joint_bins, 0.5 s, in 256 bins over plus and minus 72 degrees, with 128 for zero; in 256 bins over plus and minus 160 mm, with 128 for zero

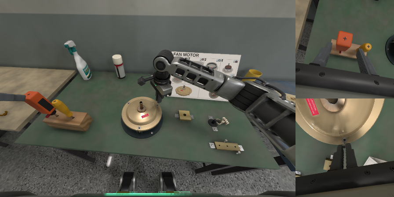R joints 68 21 -71 92 69 -101 131, 448 -56 113, 0 0 -100, 90 43 0, 8. L joints 91 119 -82 128 -87 59 3, 337 453 256, 62 -7 -78, -11 -99 0, 58. Torso joints 385. Base. Head 0 49. Camera 118 0 496, 66 0 -75, 0 -100 0

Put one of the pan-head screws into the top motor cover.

126 129 128 128 126 130 127 0 128 128 128 128 128 128 128 135 128 128 128 128 128 128
